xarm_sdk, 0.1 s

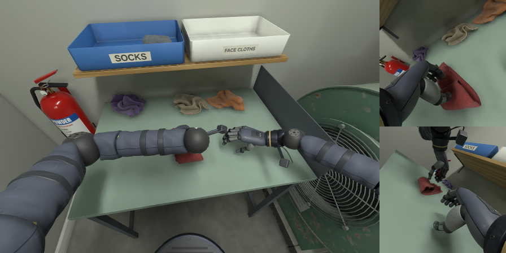R 497 -178 853, 16 47 -87, 28 82 50, 56, tips 15 11 124, 21 82 125, 4 82 125, -12 83 122, -27 85 109. L 499 17 871, 9 4 -100, -91 -41 -10, 44, tips 15 -17 124, 21 -77 125, 4 -76 125, -12 -77 122, -27 -79 109. Base. Head 0 49. Camera 128 0 1399, 66 0 -75, 0 -100 0
right.set_servo_cartesian([496.9, -178.4, 852.8, 150.0, 0.1, 160.8])
right.set_gripper_position(497)
right.move_thumb(15.0, 11.1, 124.2)
right.move_index(20.8, 82.2, 125.4)
right.move_middle(3.9, 82.3, 125.4)
right.move_ring(-12.3, 82.9, 121.9)
right.move_little(-27.4, 85.0, 109.0)
left.set_servo_cartesian([498.7, 17.1, 871.2, -174.5, -0.2, -66.0])
left.set_gripper_position(390)
left.move_thumb(15.4, -17.5, 124.2)
left.move_index(20.6, -76.6, 125.2)
left.move_middle(4.3, -76.4, 125.2)
left.move_ring(-12.5, -76.8, 121.8)
left.move_little(-27.2, -79.1, 109.3)
base.move(0.0, 0.0, 0.0)
head.move(0.0, 48.6)

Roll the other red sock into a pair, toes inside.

right.set_servo_cartesian([496.9, -178.3, 852.6, 150.0, 0.1, 160.8])
right.set_gripper_position(493)
right.move_thumb(15.1, 11.6, 124.2)
right.move_index(20.7, 82.3, 125.4)
right.move_middle(4.0, 82.8, 125.0)
right.move_ring(-12.3, 83.1, 121.9)
right.move_little(-27.4, 84.7, 108.7)
left.set_servo_cartesian([481.8, 10.3, 872.2, -171.2, 0.1, -70.0])
left.set_gripper_position(387)
left.move_thumb(15.2, -17.7, 124.2)
left.move_index(20.6, -77.0, 125.4)
left.move_middle(4.3, -76.2, 125.2)
left.move_ring(-12.4, -76.4, 121.2)
left.move_little(-27.2, -79.2, 109.2)
head.move(0.1, 48.5)
